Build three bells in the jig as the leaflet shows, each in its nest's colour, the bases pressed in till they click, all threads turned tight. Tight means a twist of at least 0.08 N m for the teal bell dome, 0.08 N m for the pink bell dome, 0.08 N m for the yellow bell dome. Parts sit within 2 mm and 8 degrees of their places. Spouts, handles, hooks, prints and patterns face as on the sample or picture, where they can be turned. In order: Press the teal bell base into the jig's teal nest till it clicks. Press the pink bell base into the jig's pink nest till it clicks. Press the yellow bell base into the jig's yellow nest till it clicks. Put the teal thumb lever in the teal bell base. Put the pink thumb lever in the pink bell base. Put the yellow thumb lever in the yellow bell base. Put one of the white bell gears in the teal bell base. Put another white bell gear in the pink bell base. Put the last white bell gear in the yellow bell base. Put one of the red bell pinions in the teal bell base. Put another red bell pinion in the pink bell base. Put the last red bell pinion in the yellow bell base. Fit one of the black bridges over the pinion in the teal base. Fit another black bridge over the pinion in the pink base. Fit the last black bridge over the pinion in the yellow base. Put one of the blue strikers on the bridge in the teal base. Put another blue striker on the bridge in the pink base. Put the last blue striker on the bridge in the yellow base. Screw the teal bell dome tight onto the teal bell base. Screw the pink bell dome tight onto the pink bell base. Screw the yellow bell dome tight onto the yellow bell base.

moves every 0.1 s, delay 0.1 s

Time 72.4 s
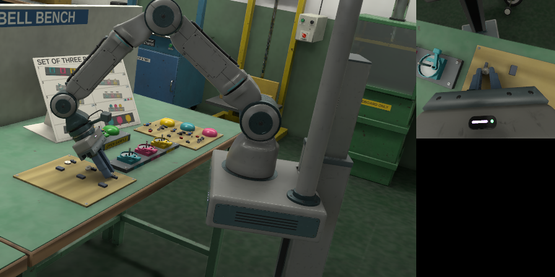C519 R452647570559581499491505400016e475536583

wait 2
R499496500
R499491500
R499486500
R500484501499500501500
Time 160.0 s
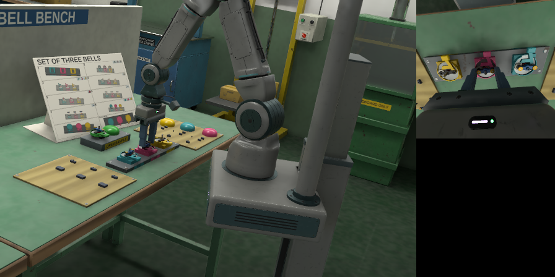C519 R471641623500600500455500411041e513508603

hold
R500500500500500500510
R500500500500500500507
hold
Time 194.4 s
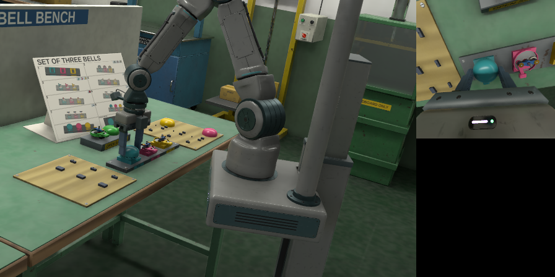C519 R461641602500600500564500577057e511512613

R500501500500560500500
R500501501500559500500
R500500501500559500500
R500500501500560500500
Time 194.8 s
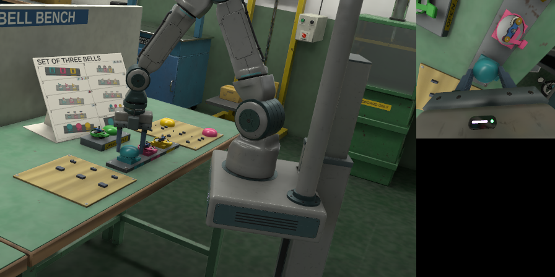C519 R461641602500600500600500504057e510510605

R500500500500560500500
R500500500500559499500
R500501500500559499500
R501501500500559500500
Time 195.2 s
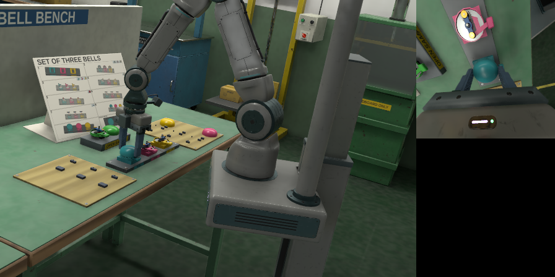C519 R460641601500600500570500429057e508509598

R501501500500558500500
R501500500500553499500
R501500500500546499500
R501500500500538500500
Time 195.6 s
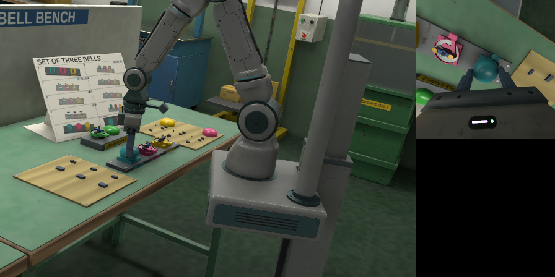C519 R460641601500600500500500400057e507509592

R501500500500531500500
R500500500500525500500
R500500500500519500500
R500500500500511500500
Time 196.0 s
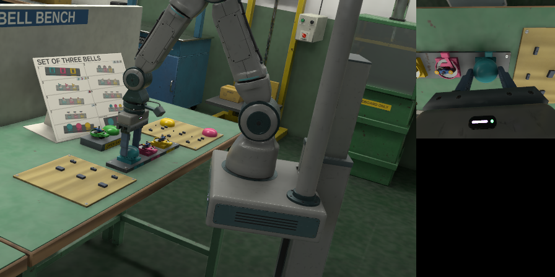C519 R460641601499600500459500409057e506509588

hold
hold
R500500500500515500500
R500501500500530500500
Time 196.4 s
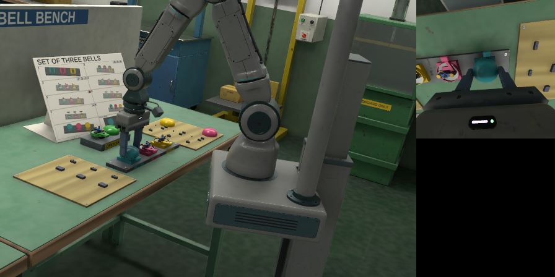C519 R460641601499600500453500412057e506509587

R500501500500540500500
R500501500500541500500
R500501500499542500500
R500501500500542500500
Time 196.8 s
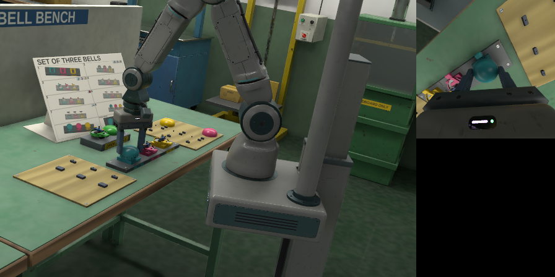C519 R460641601500600500414500449057e505509583

R500501500500541500500
R500501500500537500500
R500501500500524500500
R500500500500510500500
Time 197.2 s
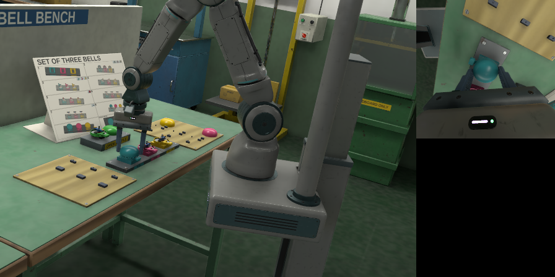C519 R460641601500600500400500501057e504510579

hold
hold
R500501500500515500500
R500501500500530500500
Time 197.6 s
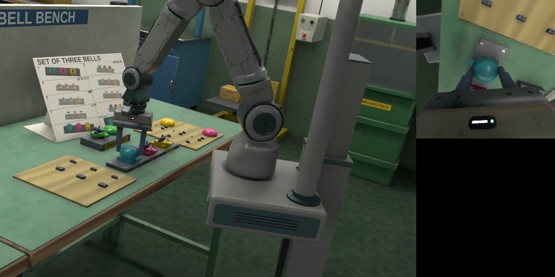C519 R460641601500600500400500506057e504510578

R500501500500539500500
R500501500500541500500
R500501500500543500500
R500501500500543500500
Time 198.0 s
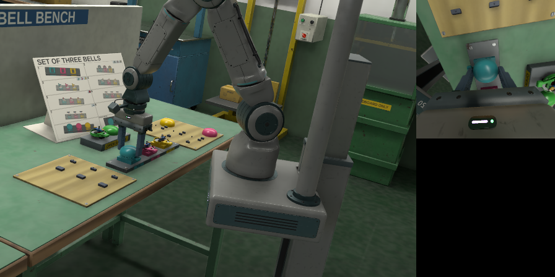C519 R460641601500600500418500557057e503511574

R500501500500541500500
R500501500500537500500
R500501500500524500500
R500501500500510500500
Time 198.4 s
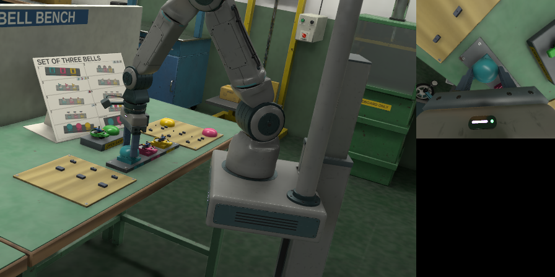C519 R460641601500600499458500591057e502512569

R500501500500502500500
hold
hold
R500501500500515500500
R500501500500530500500e498502493
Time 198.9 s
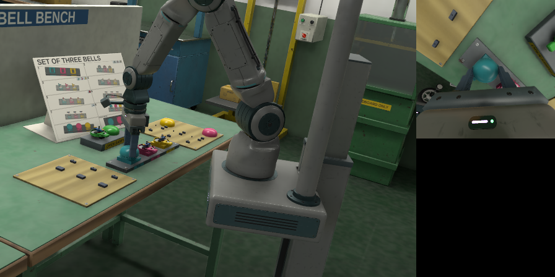C519 R460641601500600499462500593057e502513568

R500501500500540500500
R500501500500542500500
R500501500500542500500
R500501500500542500500
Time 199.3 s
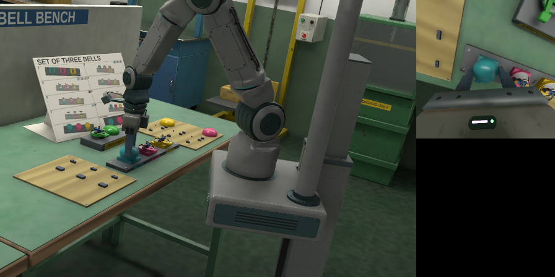C519 R460641601499600499510501600057e500514564

R500501500500541500500
R500501500500537500500e494512475
R500501500500524500500
hold
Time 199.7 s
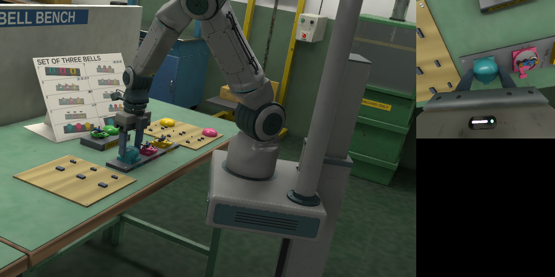C519 R460641601499600499561501579057e498517557

R500501500500502500500
hold
hold
R500501500500506500500e497506491
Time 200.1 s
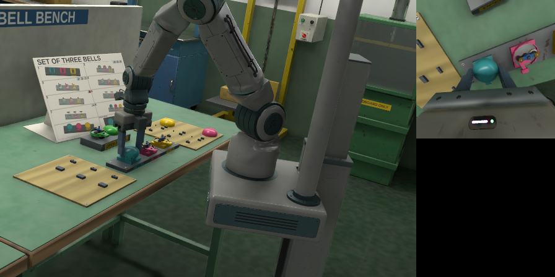C519 R460641601499600499568501573057e498519554

R500501500500512500500e495511482
R500501500500515500500e494515477
R500501500500514500500e494515479
R500501500500510500500
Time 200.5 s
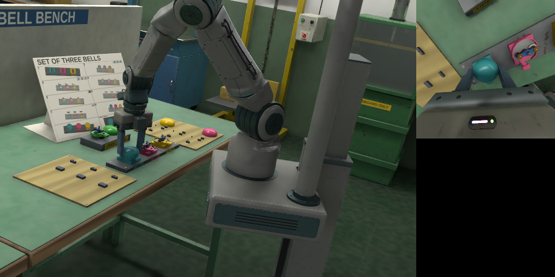C519 R460641601499600499577501564057e496522549

hold
hold
R500501500500500500510
R500501500500500500509
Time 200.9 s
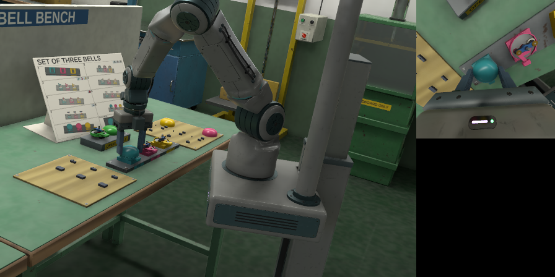C519 R460641601499600499582501557057e495524545

hold
hold
R500499501500497500500
R500499501500485500500
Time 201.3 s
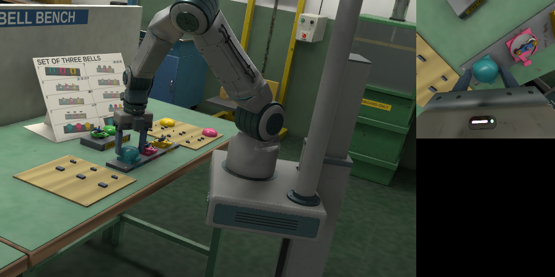C519 R460642601499600499582501557066e495524545

R500500500500471500500
R500500500500456500500
R500500500500447500500
R500499500500442500500
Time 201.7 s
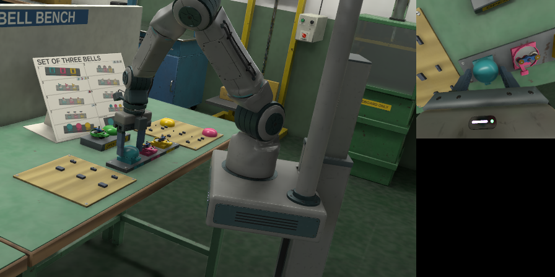C519 R460642601500600499557501582066e496521550

R500500500500440500500
R500500500500440500500
R500500500500441500500
R500499500500441500500
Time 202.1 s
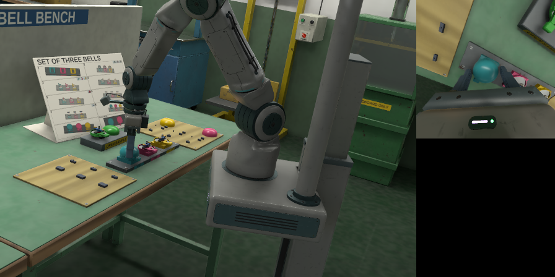C519 R460642601500600500478500598066e499516560

R500499500499442500500
R500500501499449500500
R500500500500460500500
R500500500500477500500
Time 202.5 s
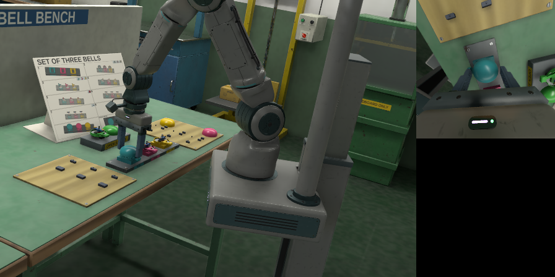C519 R460641601500600499415500553066e501512569

R500500499500491500500
R500500500
R500500500500500500487
hold
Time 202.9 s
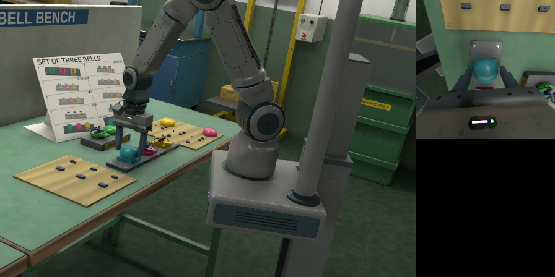C519 R460641601499600499406500534066e502512571

hold
R500500500
R500500500500502500500
R500500500500512500493
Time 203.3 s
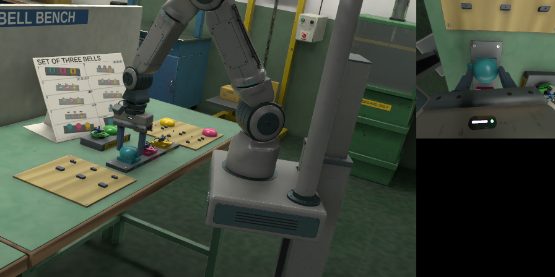C519 R460641601499600499406500534058e502512571

R500500500500524500504
R500500500500534500500e497505485
R500500500500539500500
R500500500500542500500
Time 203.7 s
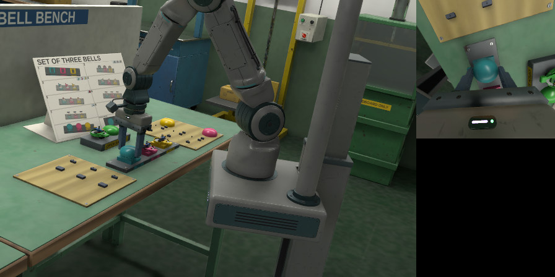C519 R460641601499600499424500564058e501513567

R500500500500543500500
R500501500500543500500
R501501500500544500500
R501501500500540500500
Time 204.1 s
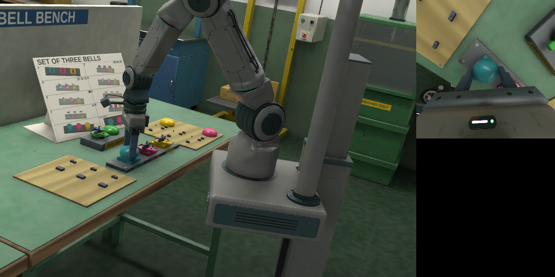C519 R460641601499600499471501596058e500515561

R500500500500532500500
R500500500500521500500
hold
hold
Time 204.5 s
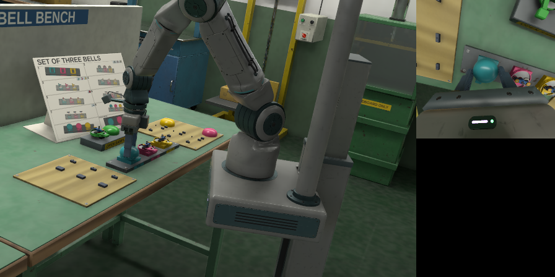C519 R460641601499600499509501600058e498517556

hold
R500500500500512499500
R500500500500524499500
R500500500500532500500
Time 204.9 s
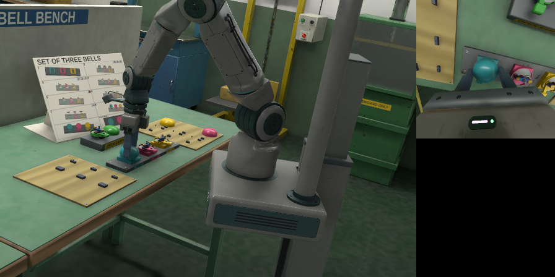C519 R460641601500600499518501598058e498518555

R500501500500532500500
R500501500500521500500
R500500500500509500500
hold
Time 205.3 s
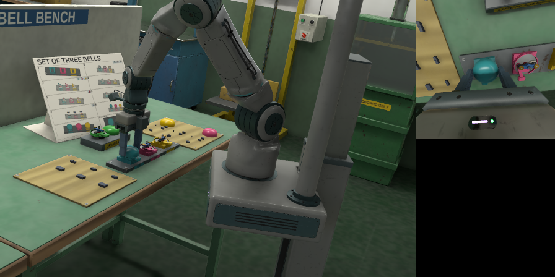C519 R460641601500600499550501587058e497521551

hold
R500500500500500500510
hold
hold
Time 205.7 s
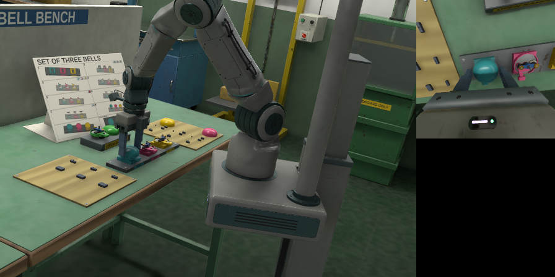C519 R460642601499600499550501587067e497521550

hold
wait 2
R500493500
R501484501
R503477505500498500500
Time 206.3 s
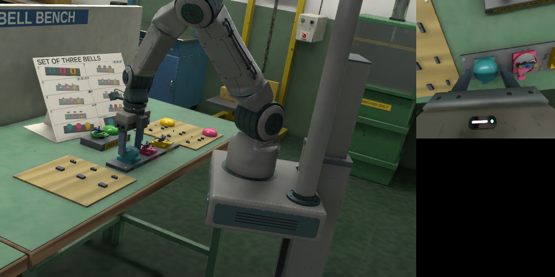C519 R460640601499600499550501586067e497520550

R507475512500493500503
R515481526500484500500
R523489538500475500500
R528496547500467500500
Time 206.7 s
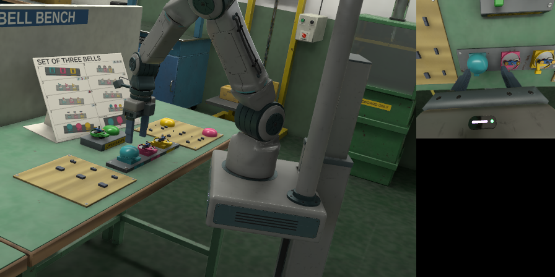C519 R465631608499600499537501593070e504515554

R529499549500461500500
R530500550500458500500
R530500550500457500500
R530500550500457500500
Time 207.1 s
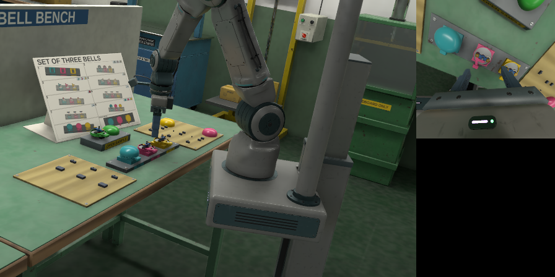C519 R478631627499600499484501599070e507509572

R529500550501457500500
R530500550501458500500
R530500550500458500500
R530500550500458500500
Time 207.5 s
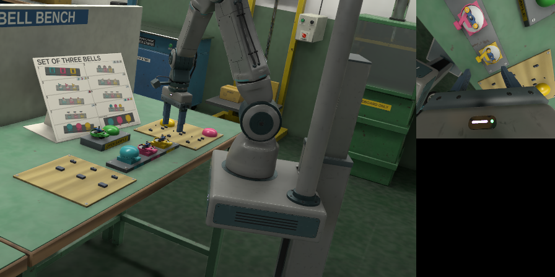C519 R491631646499600499431500573070e510507589

R529500550500457500500
R530500550501457500500
R530500550501457500500
R530500550500458500500
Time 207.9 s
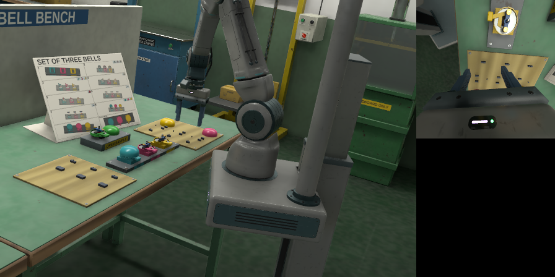C519 R504631666499600500402499521070e514508604

R530500550500458500500
R530503550500458500500
R529507548501458500500
R524515540501460500500
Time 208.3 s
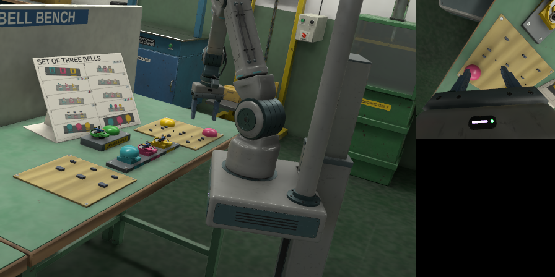C519 R517631685499600499407499463070e519512620

R518522530501464500500
R510522517500473500500e502514524
R504517507500483500500
R501509501501492500500
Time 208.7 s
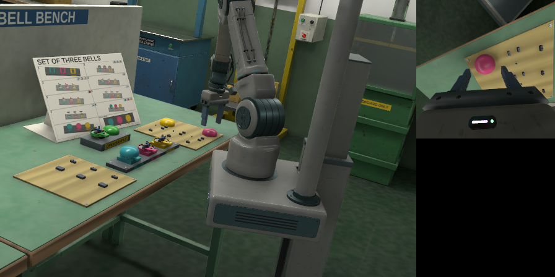C519 R524639696499600499432499427070e523518633

R500504500501497500500
R500500500
hold
hold
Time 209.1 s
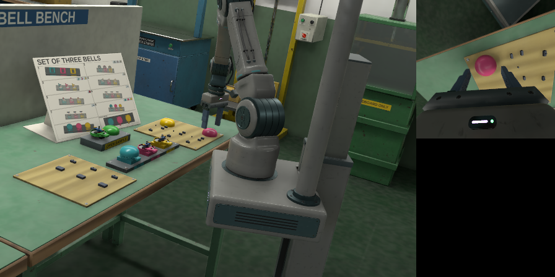C519 R524641696499600500436500423070e523520635

hold
R500507500
R500514500
R500518500
R500515500
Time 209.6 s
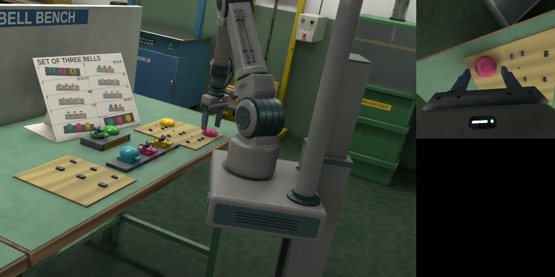C519 R524643696499600500436500424070e522521636

R500510500
R501505500
hold
hold
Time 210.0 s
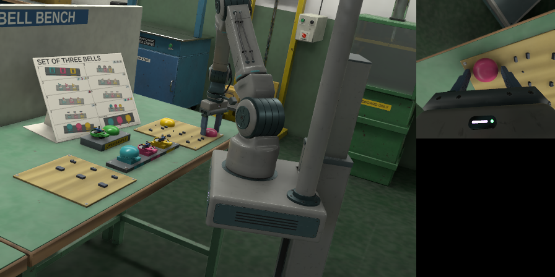C519 R524648696500600500435500424070e522523639

R499500500500500500483
hold
R500500500
hold
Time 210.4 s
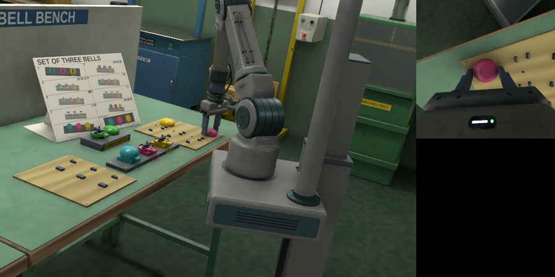C519 R524648696500600500435500424058e522523639

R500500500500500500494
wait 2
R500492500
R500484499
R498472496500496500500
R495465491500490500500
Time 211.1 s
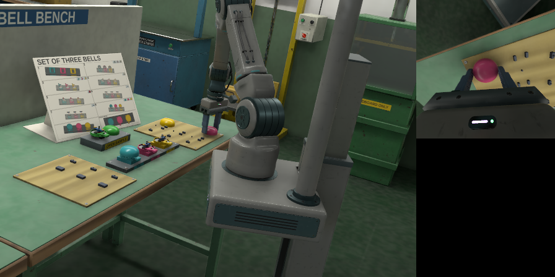C519 R524645696499600500435500424058e522522637

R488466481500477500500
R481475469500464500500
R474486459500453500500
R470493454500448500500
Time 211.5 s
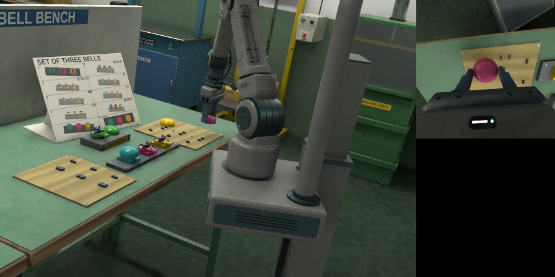C519 R520633689499600501461500408059e526513626

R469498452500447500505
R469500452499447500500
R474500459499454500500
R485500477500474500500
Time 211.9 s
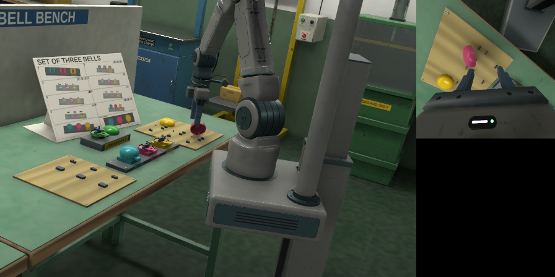C519 R506631671499600500533501405054e528508616

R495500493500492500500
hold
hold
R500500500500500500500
